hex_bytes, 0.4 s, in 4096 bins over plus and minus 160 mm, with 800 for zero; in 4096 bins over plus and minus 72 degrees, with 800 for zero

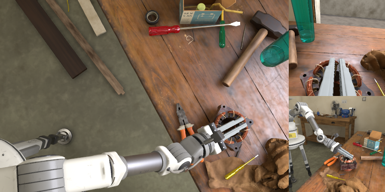R 286 842 45, 84 37 39, 43 0 -90, 9. Camera 1693, 0 99 15, 100 0 0

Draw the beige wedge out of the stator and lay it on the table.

8068007FF800800800FFF
